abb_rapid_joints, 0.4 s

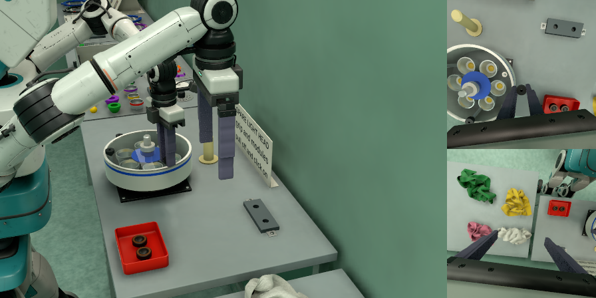R joints 145 43 -126 57 -61 115 -172, 462 -423 403, 0 0 -100, 0 100 0, 128. L joints 120 14 -116 92 -61 73 86, 448 37 146, 0 0 -100, 32 -95 0, 25. Torso joints 363. Camera 246 -1251 866, 24 85 -47, 96 -27 0
T_ROB_R: MoveAbsJ [145.1,43.4,-125.6,57.1,-61.3,115.3,-172.1], vmax, fine, tool0;
T_ROB_R: g_MoveTo 128.0;
T_ROB_L: MoveAbsJ [119.8,14.1,-115.6,92.5,-60.9,73.2,85.9], vmax, fine, tool0;
T_ROB_L: g_MoveTo 24.7;
Set_torso [363.2];

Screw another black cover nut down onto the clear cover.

T_ROB_R: MoveAbsJ [145.1,43.3,-125.6,57.0,-61.3,115.4,-172.2], vmax, fine, tool0;
T_ROB_L: MoveAbsJ [125.3,15.7,-123.1,91.6,-54.8,71.1,126.2], vmax, fine, tool0;
T_ROB_L: g_MoveTo 14.9;
